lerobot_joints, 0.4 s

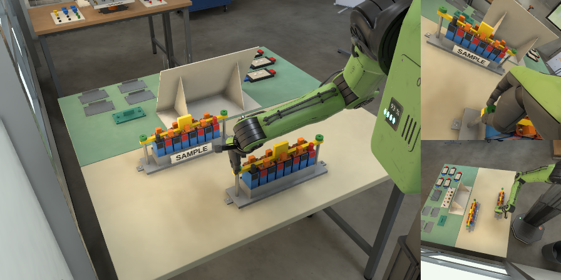R joints -25 40 108 -86 104, 277 -452 134, 0 1 -100, 4 -100 -1, 7, tips 15 31 123, 17 60 125, 7 45 62, -10 43 56. Torso joints 933. Base. Camera 426 386 879, -8 -80 -60, -99 13 -4
{"j1.pos": -25.4, "j2.pos": 39.9, "j3.pos": 107.9, "j4.pos": -86.3, "j5.pos": 104.1, "grip.pos": 7, "thumb_x.pos": 15.3, "thumb_y.pos": 31.0, "thumb_z.pos": 123.5, "index_x.pos": 16.9, "index_y.pos": 59.7, "index_z.pos": 124.6, "middle_x.pos": 6.7, "middle_y.pos": 45.5, "middle_z.pos": 62.4, "ring_x.pos": -10.1, "ring_y.pos": 43.2, "ring_z.pos": 55.7, "t1.pos": 932.9, "forward.pos": 0.0, "left.pos": 0.0, "turn_left.pos": 0.0}

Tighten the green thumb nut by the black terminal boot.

{"j1.pos": -25.4, "j2.pos": 39.9, "j3.pos": 107.9, "j4.pos": -86.5, "j5.pos": 104.3, "grip.pos": 12, "thumb_x.pos": 15.2, "thumb_y.pos": 26.9, "thumb_z.pos": 123.4, "index_x.pos": 16.6, "index_y.pos": 63.5, "index_z.pos": 124.6, "middle_x.pos": 6.7, "middle_y.pos": 45.6, "middle_z.pos": 62.5, "ring_x.pos": -10.1, "ring_y.pos": 43.3, "ring_z.pos": 55.7, "t1.pos": 932.9, "forward.pos": 0.0, "left.pos": 0.0, "turn_left.pos": 0.0}
